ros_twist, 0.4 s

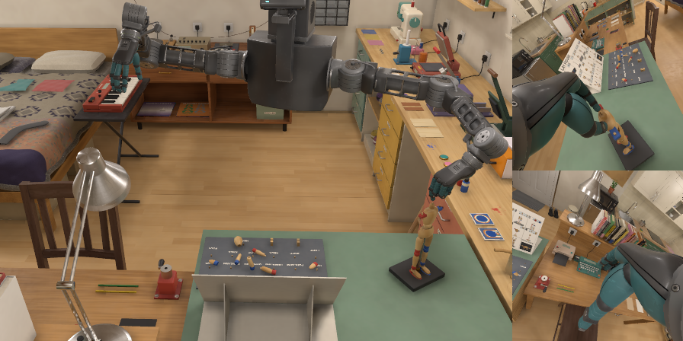R 479 -434 610, 0 0 -100, 100 0 0, 96, tips 15 -12 123, 21 106 124, 4 106 125, -13 107 122. L 447 591 331, -9 -10 -99, -60 80 -2, 12, tips 15 -27 124, 15 -66 126, 7 -43 74, -10 -40 66. Base. Camera 1803 394 1186, -82 -24 -52, -28 96 0

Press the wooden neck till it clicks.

right_twist: {linear: {x: 0.000, y: 0.000, z: 0.000}, angular: {x: 0.00, y: 0.00, z: 0.00}}
right_gripper: {position: 0.096}
right_thumb: {thumb_x: 0.000, thumb_y: 0.000, thumb_z: 0.000}
right_index: {index_x: 0.000, index_y: 0.000, index_z: 0.000}
right_middle: {middle_x: 0.000, middle_y: 0.000, middle_z: 0.000}
right_ring: {ring_x: 0.000, ring_y: 0.000, ring_z: 0.000}
left_twist: {linear: {x: -0.001, y: 0.000, z: -0.001}, angular: {x: -0.04, y: 0.05, z: -0.05}}
left_gripper: {position: 0.011}
left_thumb: {thumb_x: 0.000, thumb_y: 0.000, thumb_z: 0.000}
left_index: {index_x: 0.000, index_y: 0.000, index_z: 0.000}
left_middle: {middle_x: 0.000, middle_y: 0.000, middle_z: 0.000}
left_ring: {ring_x: 0.000, ring_y: 0.000, ring_z: 0.000}
cmd_vel: {linear: {x: 0.000, y: 0.000}, angular: {z: 0.000}}
